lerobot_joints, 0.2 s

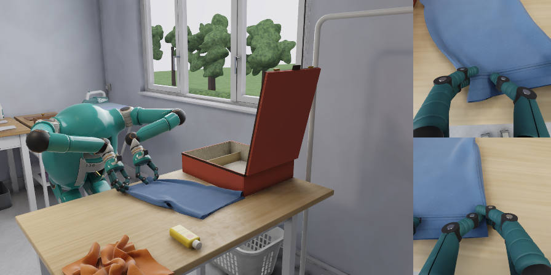R joints 117 59 -91 131 -139 86 13, 538 -98 31, 71 -2 -71, 4 -100 6, 0, tips 0 -3 145, 12 -4 144, -12 9 148. L joints 116 54 -89 128 -138 82 7, 530 52 22, 67 -8 -74, -19 -98 -6, 28, tips 0 24 146, 12 -14 146, -12 -28 147. Torso joints 331. Base. Camera 1789 -892 624, -66 71 -25, 73 68 -1
{"right_j1.pos": 117.5, "right_j2.pos": 58.7, "right_j3.pos": -91.1, "right_j4.pos": 130.8, "right_j5.pos": -139.4, "right_j6.pos": 85.6, "right_j7.pos": 12.7, "right_grip.pos": 0, "right_thumb_x.pos": 0.0, "right_thumb_y.pos": -3.5, "right_thumb_z.pos": 145.3, "right_index_x.pos": 11.5, "right_index_y.pos": -3.9, "right_index_z.pos": 144.4, "right_middle_x.pos": -11.5, "right_middle_y.pos": 8.6, "right_middle_z.pos": 147.8, "left_j1.pos": 116.5, "left_j2.pos": 54.0, "left_j3.pos": -88.9, "left_j4.pos": 128.1, "left_j5.pos": -137.9, "left_j6.pos": 82.1, "left_j7.pos": 6.7, "left_grip.pos": 22, "left_thumb_x.pos": 0.0, "left_thumb_y.pos": 23.6, "left_thumb_z.pos": 146.3, "left_index_x.pos": 11.5, "left_index_y.pos": -14.3, "left_index_z.pos": 146.5, "left_middle_x.pos": -11.5, "left_middle_y.pos": -28.0, "left_middle_z.pos": 147.0, "t1.pos": 330.9, "forward.pos": 0.0, "left.pos": 0.0, "turn_left.pos": 0.0}

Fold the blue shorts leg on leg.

{"right_j1.pos": 117.5, "right_j2.pos": 58.7, "right_j3.pos": -91.1, "right_j4.pos": 130.8, "right_j5.pos": -139.3, "right_j6.pos": 85.7, "right_j7.pos": 12.7, "right_grip.pos": 0, "right_thumb_x.pos": 0.0, "right_thumb_y.pos": 23.3, "right_thumb_z.pos": 127.5, "right_index_x.pos": 11.5, "right_index_y.pos": -19.8, "right_index_z.pos": 133.9, "right_middle_x.pos": -11.5, "right_middle_y.pos": -17.2, "right_middle_z.pos": 133.9, "left_j1.pos": 116.4, "left_j2.pos": 53.5, "left_j3.pos": -88.9, "left_j4.pos": 127.9, "left_j5.pos": -137.9, "left_j6.pos": 82.2, "left_j7.pos": 6.9, "left_grip.pos": 9, "left_thumb_x.pos": 0.0, "left_thumb_y.pos": 23.1, "left_thumb_z.pos": 145.3, "left_index_x.pos": 11.5, "left_index_y.pos": -9.3, "left_index_z.pos": 146.4, "left_middle_x.pos": -11.5, "left_middle_y.pos": -22.9, "left_middle_z.pos": 146.1, "t1.pos": 330.8, "forward.pos": 0.1, "left.pos": -0.1, "turn_left.pos": 0.0}
